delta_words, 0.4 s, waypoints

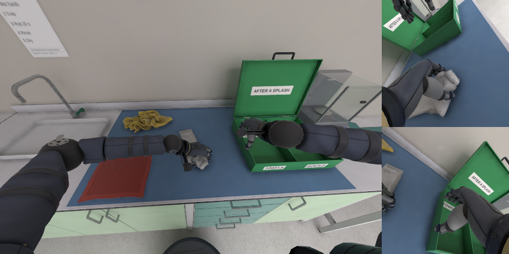R 233 406 372, 1 98 21, 3 -21 98, 80, tips 15 -1 124, 21 94 125, 3 95 125, -13 95 122, -28 96 107. L 49 555 345, 10 99 4, -90 11 -41, 65, tips 15 -14 127, 20 -89 128, 4 -98 127, -13 -98 122, -27 -94 107. Base. Head -6 43. Camera 1477, 0 68 73, 100 0 0

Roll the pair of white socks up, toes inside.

R right 0 tipaway 0t500500500i500500500m500500500r500500500l500500500 L left 2 down 1 near 1 tipaway 1 tipright 1 close 12t500492497i500505499m500504499r500505500l499500500 B500500501 E499500
